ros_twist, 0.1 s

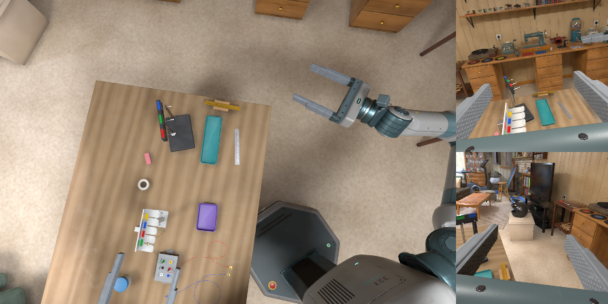R 640 -236 325, 89 45 -12, 44 -89 -9, 105. L 458 381 401, 68 -72 -14, -73 -69 2, 128. Camera 498 134 1036, 13 -9 -99, -55 -84 0

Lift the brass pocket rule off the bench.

right_twist: {linear: {x: 0.120, y: 0.089, z: -0.094}, angular: {x: 0.15, y: -0.38, z: 0.30}}
right_gripper: {position: 0.080}
left_twist: {linear: {x: 0.000, y: 0.000, z: 0.000}, angular: {x: 0.00, y: 0.00, z: 0.00}}
left_gripper: {position: 0.128}
